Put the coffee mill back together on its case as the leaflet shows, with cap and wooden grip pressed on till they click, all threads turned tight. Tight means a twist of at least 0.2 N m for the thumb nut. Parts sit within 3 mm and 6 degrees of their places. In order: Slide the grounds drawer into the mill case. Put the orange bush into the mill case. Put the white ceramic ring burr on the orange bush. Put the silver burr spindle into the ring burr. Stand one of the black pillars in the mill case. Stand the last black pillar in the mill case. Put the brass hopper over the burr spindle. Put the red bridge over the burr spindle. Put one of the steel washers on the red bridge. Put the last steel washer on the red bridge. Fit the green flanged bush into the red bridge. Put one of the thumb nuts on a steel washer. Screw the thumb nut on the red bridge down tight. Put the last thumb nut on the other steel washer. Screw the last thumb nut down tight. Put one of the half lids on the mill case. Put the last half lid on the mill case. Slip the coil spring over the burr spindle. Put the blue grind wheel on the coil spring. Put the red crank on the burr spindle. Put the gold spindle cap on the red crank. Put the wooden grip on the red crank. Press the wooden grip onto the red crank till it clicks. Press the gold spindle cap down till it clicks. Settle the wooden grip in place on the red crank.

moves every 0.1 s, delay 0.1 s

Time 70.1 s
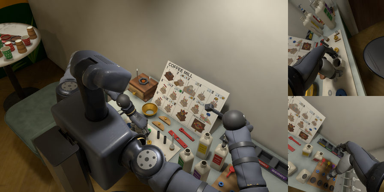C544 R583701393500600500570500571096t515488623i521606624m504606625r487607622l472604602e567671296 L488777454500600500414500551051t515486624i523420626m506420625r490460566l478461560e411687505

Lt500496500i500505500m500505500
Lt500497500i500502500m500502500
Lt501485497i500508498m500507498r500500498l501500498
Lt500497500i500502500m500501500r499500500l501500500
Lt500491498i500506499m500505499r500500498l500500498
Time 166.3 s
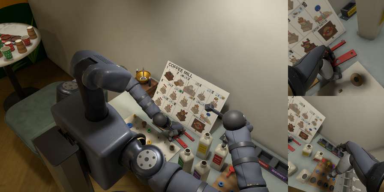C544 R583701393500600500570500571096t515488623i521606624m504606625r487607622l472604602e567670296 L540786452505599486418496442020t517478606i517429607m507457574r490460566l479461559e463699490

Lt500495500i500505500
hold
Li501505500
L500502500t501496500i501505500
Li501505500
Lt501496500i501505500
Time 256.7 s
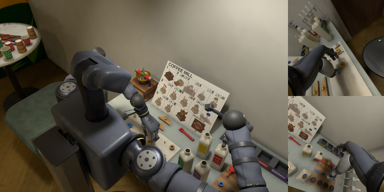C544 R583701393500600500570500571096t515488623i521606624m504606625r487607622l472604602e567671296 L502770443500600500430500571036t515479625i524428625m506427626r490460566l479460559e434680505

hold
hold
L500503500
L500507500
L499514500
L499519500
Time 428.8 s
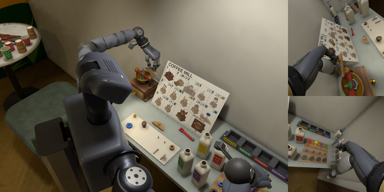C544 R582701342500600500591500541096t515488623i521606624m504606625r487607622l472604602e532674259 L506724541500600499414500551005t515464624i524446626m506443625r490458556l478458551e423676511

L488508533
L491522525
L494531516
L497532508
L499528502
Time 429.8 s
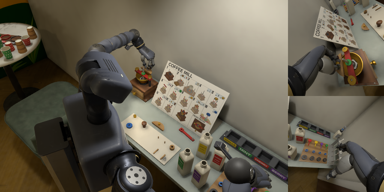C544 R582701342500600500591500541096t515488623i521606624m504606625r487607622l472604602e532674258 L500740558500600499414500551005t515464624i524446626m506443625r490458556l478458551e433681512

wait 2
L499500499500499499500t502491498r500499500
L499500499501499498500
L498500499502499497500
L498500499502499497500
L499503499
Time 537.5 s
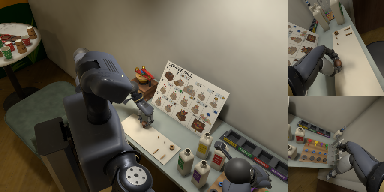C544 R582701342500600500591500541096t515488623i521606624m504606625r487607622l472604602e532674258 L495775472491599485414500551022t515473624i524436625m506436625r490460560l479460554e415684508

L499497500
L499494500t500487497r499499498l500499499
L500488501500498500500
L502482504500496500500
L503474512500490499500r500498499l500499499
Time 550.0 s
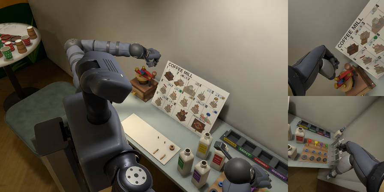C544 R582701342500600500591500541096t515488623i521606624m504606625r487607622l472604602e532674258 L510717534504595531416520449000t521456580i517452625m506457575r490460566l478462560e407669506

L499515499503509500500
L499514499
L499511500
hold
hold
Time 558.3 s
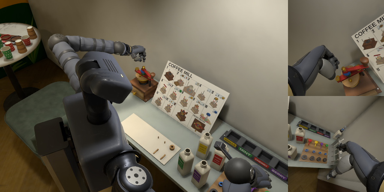C544 R582701342500600500591500541096t515488623i521606624m504606625r487607622l472604602e532674258 L493721551529594517433533433000t521456580i518452624m506457575r490460566l478462560e393657496

L501508500
L501503500500500500500
R500500500
hold
hold
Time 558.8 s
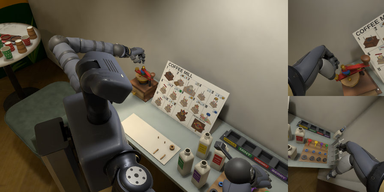C544 R582701342500600500591500541096t515488623i521606624m504606625r487607622l472604602e532674258 L492725552530594517434533433000t521456580i518452624m506457575r490460566l478462560e393659497

hold
L500502500
L500504499
L501507499
L501509499
L500510499
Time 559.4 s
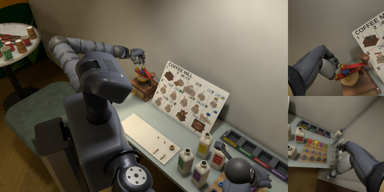C544 R582701342500600500591500541096t515488623i521606624m504606625r487607622l472604602e532674259 L493727552530594517434533433000t521456580i518452624m506457575r490460566l478462560e393660497

L500509500
L500509500
L500509500
L500513499i499497501
L500517500
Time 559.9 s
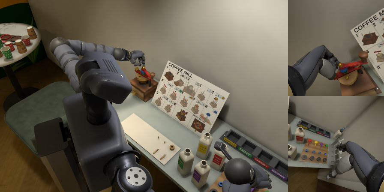C544 R582701341500600500591500541096t515488623i521606624m504606625r487607622l472604602e532674259 L492730552530594518434534433000t521456580i517450625m506457575r490460566l478462560e394662498

L500518501i499499501
L500519501
L501519502i500503499
Li501507498
hold
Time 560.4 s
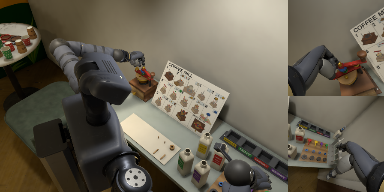C544 R581701341500600501591500541096t515488623i521606624m504606625r487607622l472604602e532674258 L492730551532593519435536433000t521456580i517449625m506457575r490460566l478462560e394664498

hold
Li501505498
Li501506498
Li501507498
L499520501
L499521501i501508497
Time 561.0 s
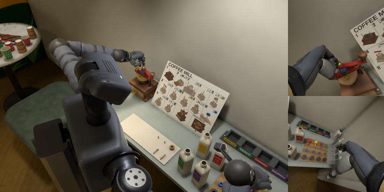C544 R581701341500600500591500541096t515488623i521606624m504606625r487607622l472604602e532674258 L493730551532593519435536433000t521456580i517451625m506457575r490460566l478462560e394664498

L498521501
L498522501
L498522501
hold
hold
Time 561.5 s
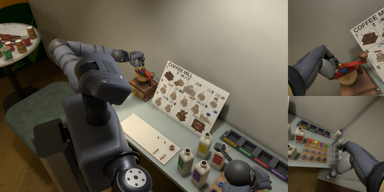C544 R581701341500600501591500541096t515488623i521606624m504606625r487607622l472604602e532674258 L492730551532593519435536433000t521456580i517452624m506457575r490460566l478462560e393664498

L499519501
L500515501
L501508502
L502499502
L502488501
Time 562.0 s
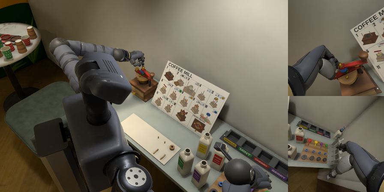C544 R582701341500600500591500541096t515488623i521606624m504606625r487607622l472604602e532674259 L492730552531594518434534433000t521456580i518455624m506457575r490460566l478462560e394663498

L501479500
L500478499i500499500
L500485498
L500493499i500498501
hold
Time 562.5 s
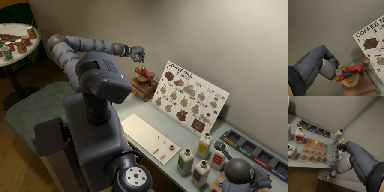C544 R582701341500600500591500541096t515488623i521606624m504606625r487607622l472604602e532674259 L493722551530594517434533433000t521457580i518456623m506457575r490460566l478462560e393658496

hold
L500500500i499498501
Li499498501
hold
hold
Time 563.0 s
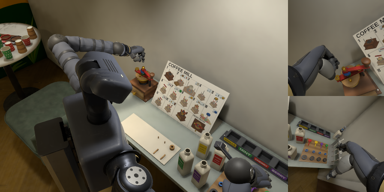C544 R582701342500600500591500541096t515488623i521606624m504606625r487607622l472604602e532674259 L493722551530594517434533433000t521456580i517453624m506457575r490460566l478462560e393657496

hold
hold
Li500499500
Lt500500508i499491503
Lt498508529i497472504
Lt496533542i498455502
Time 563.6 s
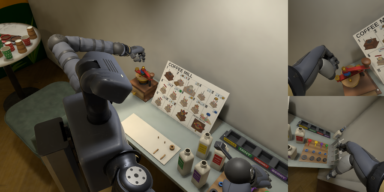C544 R582701342500600500591500541096t515488623i521606624m504606625r487607622l472604602e532674259 L493722551530594517434533433000t521456585i517447626m506457575r490460566l478462560e393657496

Lt495551534i499454497
Lt497545515i501469495l501499500
Lt498528500
Lt499512498
hold
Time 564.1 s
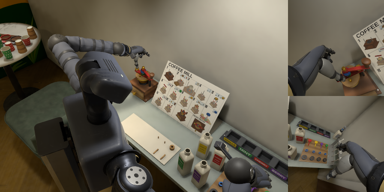C544 R582701342500600500591500541096t515488623i521606624m504606625r487607622l472604602e532674259 L493722551530594517434533433066t515509624i516399625m506457575r490460566l479461560e393657496

hold
L504501501499504501500t500496501i499503500
L509501502499509503500t500488501i499511500e511493506
L511501502499511504500t500484501e515489507
L512500501499512504500t500487500i500506499e515492507
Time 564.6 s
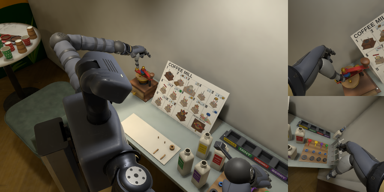C544 R582701342500600500591500541096t515488623i521606624m504606625r487607622l472604602e532674259 L495722552528595513428530438057t515504624i515407627m506457575r490460566l479461560e395656497

L512499501499512504500t500488500i500508499
L513498501499514504500t500487500i500511500
L515497499498520506500t500487500i500512500
L519496496498526508500t500498500i500502500
L520495493500530510500t501487498i502513498m500500498r500500498l500500498
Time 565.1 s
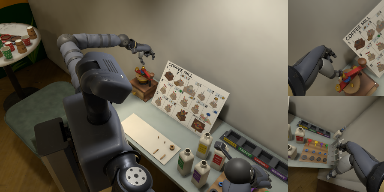C544 R582701342500600500591500541096t515488623i521606624m504606625r487607622l472604602e532674259 L502721551521598503410521461030t515484624i515421625m506457575r490460566l479461560e402660502

L518495490501532511500t500498500i500504500m500500499r500500499l500501500
L514494486502532511500t500498500i500503500r500500501
L510494483504532510500t500493499i500508499r500499500l501500500
L505495481505532510500t500501500i500499500m500500501r500500501l500499500
L501497479506532510500
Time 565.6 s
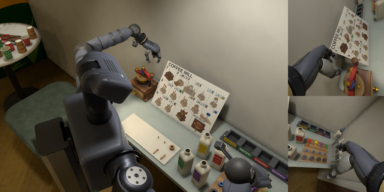C544 R582701342500600500591500541096t515488623i521606624m504606625r487607622l472604602e532674259 L509719545503600499402503518018t515477624i516431625m506457574r490459566l479461559e417678510

L498499478506529509500
L496502478505525507500
L494507481504520505500
L494512485504516504500
L496514491503509502500
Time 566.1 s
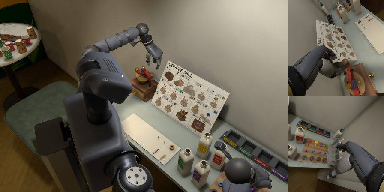C544 R582701342500600500591500541096t515488623i521606624m504606625r487607622l472604602e532674259 L507720534492599511421487560025t515481624i515426625m506457574r490460566l478461559e426683511

L499513496501504501500
L500509499
hold
hold
hold
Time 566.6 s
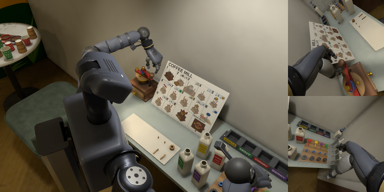C544 R582701342500600500591500541096t515488623i521606624m504606625r487607622l472604602e532674259 L507725533491599513425485565025t515481624i515426625m506457574r490460566l478461559e425684511

hold
L500502499
L500505498
L500509497
L500512497
L500514498
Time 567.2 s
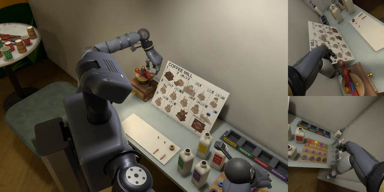C544 R582701342500600500591500541096t515488623i521606624m504606625r487607622l472604602e532674259 L507727532491599513425485565025t515481624i515426625m506457574r490460566l478461559e425684511

L500513500
L500510500
L500507500
hold
hold
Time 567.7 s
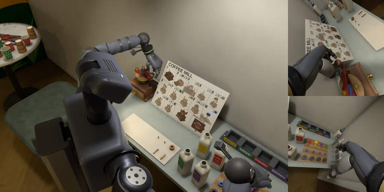C544 R582701342500600500591500541096t515488623i521606624m504606625r487607622l472604602e532674259 L507733532491599513425485565025t515481624i515426625m506457574r490460566l478461559e424685511

hold
Lt500496500i500504500
hold
Lt500496500i500504500
Lt500497500i500504500
Lt500497500i500504500
Lt500497500i500504500
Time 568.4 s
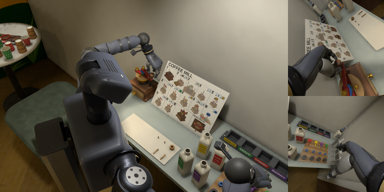C544 R582701342500600500591500541096t515488623i521606624m504606625r487607622l472604602e532674259 L507733532491599513425485565018t515477624i515430625m506457574r490460566l478461559e424685511

Lt500497500i500504500
Lt500497500i500504500
Lt500499500i500502500r500500499
Lt500497499i500503499m500500497r500500497l501500498
Lt500495499i500505499
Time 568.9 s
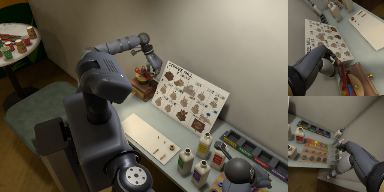C544 R582701342500600500591500541096t515488623i521606624m504606625r487607622l472604602e532674259 L507733532491599513425485565015t515475624i515433626m507457574r490460566l478461559e424685511

Lm500500497r500500497l501500497
Lm500500497r500500497
Lr500499498l500499498
Lm500500498r500499498
hold
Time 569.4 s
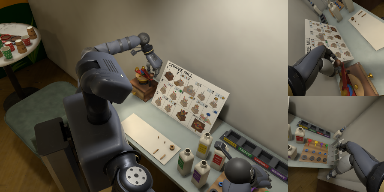C544 R582701342500600500591500541096t515488623i521606624m504606625r487607622l472604602e532674259 L507733532491599513425485565014t515474624i515434626m507457570r490460562l479460556e424685511

L501500501500498500500
L503500502500496500500
L504500503500494500500
L504500504500493500500
L504500504500493500500
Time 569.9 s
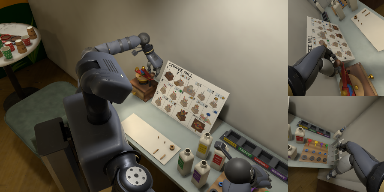C544 R582701342500600500591500541096t515488623i521606624m504606625r487607622l472604602e532674259 L508733532490599512421485560014t515474624i515434626m507457569r490459561l479460555e425685511

L504500504500493499500
L503500504500493499500
L502500504500494500500
hold
L501499502499498499500
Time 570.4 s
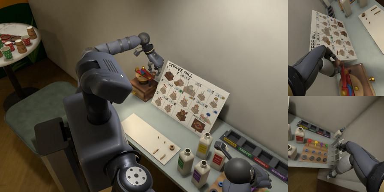C544 R582701342500600500591500541096t515488623i521606624m504606625r487607622l472604602e532674259 L510733534490599511415485550014t515474624i515434626m507457569r490459561l479460555e425685511

L500497502497499497500
L498495502495500495500
L497494502494500494500
L498494501494500495500
L499495501496500496500
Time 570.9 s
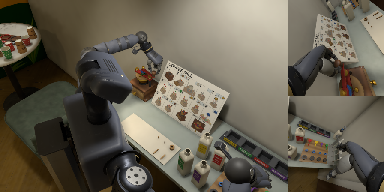C544 R582701342500600500591500541096t515488623i521606624m504606625r487607622l472604602e532674259 L509731535497600504413495550014t515474624i515434626m507457569r490459561l479460555e423685511

L499497501498500497500
L499499501499500499500
hold
hold
hold
Lt500498500i500502500
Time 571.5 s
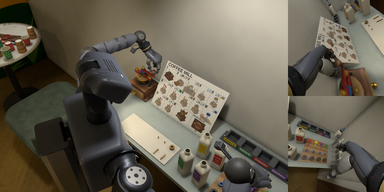C544 R582701342500600500591500541096t515488623i521606624m504606625r487607622l472604602e532674259 L509730535500600500413499550014t515474624i515434626m507457569r490459561l479460555e423684510

Lt499500500i500501500
Lt500502500i500499500
Lt500503500i500497500
Lt500504500i500496500
Lt500505500i500493500m500500501r500500501l500500501
Lt500503500m500500502r500500502l500500502
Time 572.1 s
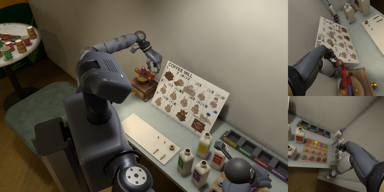C544 R582701342500600500591500541096t515488623i521606624m504606625r487607622l472604602e532674259 L509730535500600500413499550019t515477624i515431626m507457569r490459561l479460555e423684510

Lm500501503r500500503
Lm500500504l500500502
Lr500500502
Lr500500502
Ll500501501
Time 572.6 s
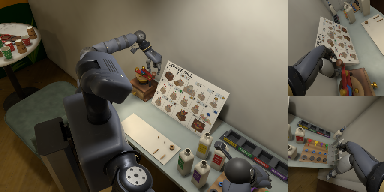C544 R582701342500600500591500541096t515488623i521606624m504606625r487607622l472604602e532674259 L509730535500600500413499550024t515480624i515425626m507457573r490459564l478460558e423684510

Lr500501501
hold
Ll501501501
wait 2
L501501499501500501500
L501503498503501503500
L501505497505501505500
L502506497507501506500
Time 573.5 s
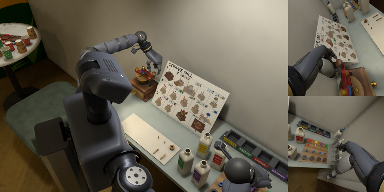C544 R582701342500600500591500541096t515488623i521606624m504606625r487607622l472604602e532674259 L509731535497600503414496550024t515480624i515425626m507457574r490460566l479461560e423684511

L502505497506501506500e505498501
L501503498504500504500
L500502499502500502500
hold
hold
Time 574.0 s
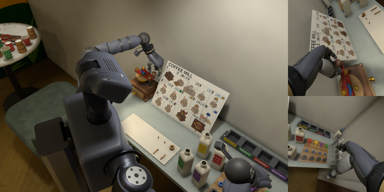C544 R582701342500600500591500541096t515488623i521606624m504606625r487607622l472604602e532674258 L510733534489599511415485550024t515480624i515425626m507457574r490460566l479461560e425684511

hold
Lt500495500i500507499
hold
Li500506500
Lt500496500i500504500
Lt500496500i500504500
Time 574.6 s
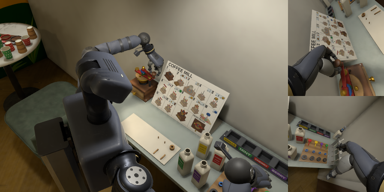C544 R582701342500600500591500541096t515488623i521606624m504606625r487607622l472604602e532674258 L510733534489599511415485550017t515476624i515432625m507457574r490460566l479461560e425684511

Lt500496500
Lt500499500
Lt501497499i501505499m500500498r500499498l500499498
Lm500500497r500500497
Lt501495499i501506499l500500497
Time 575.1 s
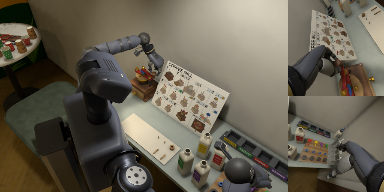C544 R582701342500600500591500541096t515488623i521606624m504606625r487607622l472604602e532674258 L510733534489599511415485550014t515474624i515433626m507457573r490460565l479461559e425684511

Lt500495499m500500497r500500497l500500498
Ll500500498
hold
L500499500500500499500
L499498501499500499500
L499497501497500498500
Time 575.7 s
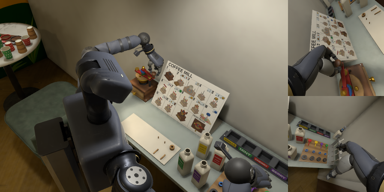C544 R582701342500600500591500541096t515488623i521606624m504606625r487607622l472604602e532674258 L510732534490599511415486550014t515474624i515434626m507457569r490460561l479460556e425684511

L499496501496500496500
L498496501495500495500
L498495502495500495500
L498495502496500496500
L499496501497500497500
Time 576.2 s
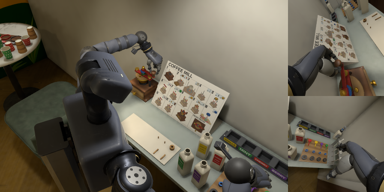C544 R582701342500600500591500541096t515488623i521606624m504606625r487607622l472604602e532674258 L509730535497600503414496551014t515474624i515434626m507457569r490460561l479460556e423683511

L500498500498500498500
L500499500499500499500
hold
hold
Lt500496499i500504499m500500499r500499499
Lt500499500i500501500m500500499r500499500
